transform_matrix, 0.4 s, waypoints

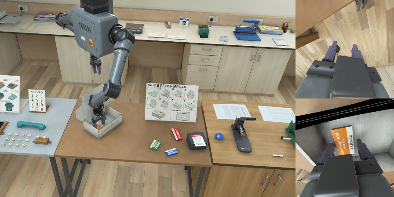R -138 -139 32, 0 0 -100, 99 13 0, 74. L 159 277 202, -4 -22 -97, -15 97 -21, 50. Base. Camera -983 -1461 1442, 58 56 -59, 72 -70 4
right matrix: -0.129 0.992 0.001 -0.138 0.992 0.129 0.002 -0.139 0.002 0.001 -1.000 0.032; gripper: 0.074
left matrix: -0.988 -0.149 -0.035 0.159 -0.138 0.966 -0.220 0.277 0.067 -0.213 -0.975 0.202; gripper: 0.050
base: 0.000 0.000 0.000

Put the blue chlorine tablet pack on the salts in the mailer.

right matrix: -0.189 0.982 -0.001 -0.127 0.982 0.189 0.003 -0.167 0.003 -0.001 -1.000 0.109
left matrix: -0.988 -0.149 -0.035 0.158 -0.138 0.966 -0.221 0.276 0.067 -0.213 -0.975 0.202
